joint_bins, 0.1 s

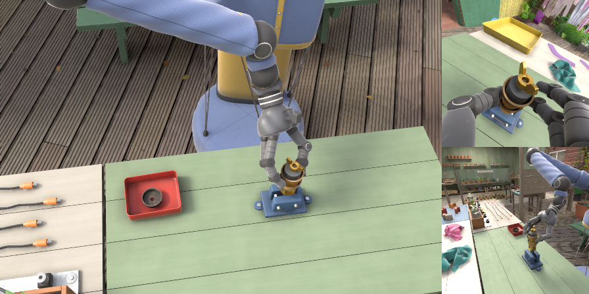R joints 119 21 -114 131 -54 -40 -118, 715 90 175, 71 35 -61, 58 -78 23, 45, tips 0 -29 176, 15 50 178, -15 26 179. Torso joints 536. Camera 1254 -59 1171, -52 -3 -86, -8 100 1

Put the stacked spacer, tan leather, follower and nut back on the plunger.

128 128 128 128 128 128 128 71 128 128 127 128 128 128 128 130 129 128
